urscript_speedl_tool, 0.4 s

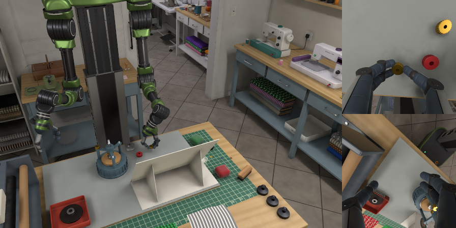R -609 900 1100, 0 100 1, 38 -1 93, 90, tips 0 -54 146, 12 53 146, -12 53 147. L -120 1078 1293, 0 100 0, -92 0 -39, 16, tips 0 16 144, 12 -16 146, -12 -17 146. Base. Camera 1971, 0 55 83, 100 0 0

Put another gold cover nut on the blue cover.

speedl(in_tool([0.000, 0.000, 0.000, 0.00, 0.00, 0.00]), a=5) # right
rq_move(73) # right
set_thumb([0.000, 0.000, 0.000]) # right
set_index([0.000, 0.000, 0.000]) # right
set_middle([0.000, 0.000, 0.000]) # right
speedl(in_tool([0.003, 0.162, -0.151, 0.00, 0.00, -0.70]), a=5) # left
rq_move(253) # left
set_thumb([0.000, 0.000, 0.000]) # left
set_index([0.000, 0.004, 0.000]) # left
set_middle([0.000, 0.004, 0.002]) # left
set_base([0.000, 0.000, 0.000])
